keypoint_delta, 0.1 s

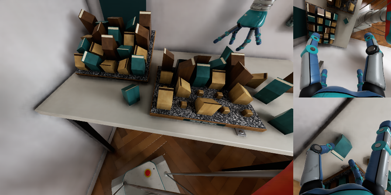R 420 195 490, 0 100 0, -9 0 -100, 54, tips 0 -34 124, 96 0 108, 0 33 123, -96 0 108. L -157 -234 260, 0 100 0, 76 0 -65, 126, tips 0 73 123, 73 0 123, 0 -73 123, -73 0 123. Base. Head -23 50. Camera 281, 0 77 64, 100 0 0

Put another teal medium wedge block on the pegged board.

R499506501498501495501501504i500500500m500500500r500500500 L500500500500500500500500500 B500500500 E501500
